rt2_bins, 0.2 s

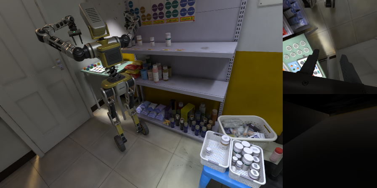R 445 -526 1217, 2 -1 -100, -93 -35 -1, 57. L 340 134 1260, 0 0 -100, 24 97 0, 49. Base. Camera -1158 410 1448, 73 -43 -53, -58 -80 -15

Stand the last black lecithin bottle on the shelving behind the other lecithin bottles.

0 129 127 111 129 130 128 144 128 128 128 128 128 128 142 128 128 128
